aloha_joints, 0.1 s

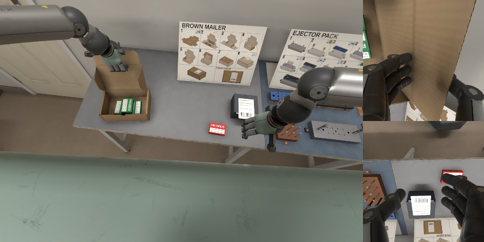R joints 87 62 -115 132 -66 -25 66, 366 -273 200, 10 1 -99, 1 100 1, 61, tips 0 -40 145, 23 38 147, 0 38 147, -23 38 147. L joints 94 47 -120 93 -43 -20 -44, 665 306 234, 49 2 -87, 87 6 49, 39, tips 0 29 145, 23 -27 146, 0 -28 147, -23 -28 146. Torso joints 918. Base. Head 3 66. Camera 116 3 821, 41 2 -91, 5 -100 0
[1.646, 0.829, -2.090, 1.628, -0.745, -0.354, -0.768, 0.31, 0.000, 0.029, 0.145, 0.023, -0.027, 0.146, 0.000, -0.028, 0.147, -0.023, -0.028, 0.146, 1.519, 1.087, -2.012, 2.298, -1.157, -0.431, 1.144, 0.48, 0.000, -0.040, 0.145, 0.023, 0.038, 0.147, 0.000, 0.038, 0.147, -0.023, 0.038, 0.147, 0.918, 0.000, 0.000, 0.000, 0.054, 1.144]

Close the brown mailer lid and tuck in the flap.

[1.566, 0.895, -2.152, 1.721, -0.392, -0.622, -0.920, 0.31, 0.000, 0.029, 0.145, 0.023, -0.027, 0.146, 0.000, -0.028, 0.147, -0.023, -0.028, 0.146, 1.520, 1.085, -2.011, 2.295, -1.158, -0.429, 1.144, 0.49, 0.000, -0.040, 0.145, 0.023, 0.039, 0.147, 0.000, 0.039, 0.147, -0.023, 0.039, 0.147, 0.918, 0.000, 0.000, 0.000, 0.052, 1.141]
